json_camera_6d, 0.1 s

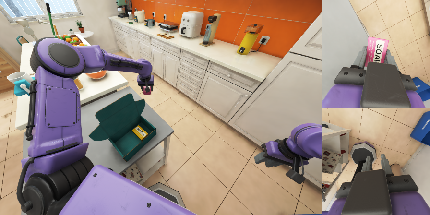R 426 226 450, 1 66 76, 93 28 -25, 29. L -95 -130 746, -1 36 93, 100 -2 2, 52. Base. Head 22 49. Camera 1497, 0 -66 -75
{"right": {"position": [0.426, 0.226, 0.450], "rotation": [0.373, -0.703, 0.605, 0.928, 0.276, -0.252], "gripper": 0.029}, "left": {"position": [-0.095, -0.130, 0.746], "rotation": [-0.026, -0.932, 0.362, 1.000, -0.019, 0.023], "gripper": 0.052}, "base": [0.000, 0.000, 0.000], "head": [0.381, 0.851]}

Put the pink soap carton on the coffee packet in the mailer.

{"right": {"position": [0.426, 0.226, 0.450], "rotation": [0.374, -0.704, 0.604, 0.928, 0.277, -0.251], "gripper": 0.029}, "left": {"position": [-0.040, -0.099, 0.718], "rotation": [-0.172, -0.920, 0.352, 0.983, -0.136, 0.126], "gripper": 0.047}, "base": [0.000, 0.000, 0.000], "head": [0.380, 0.851]}
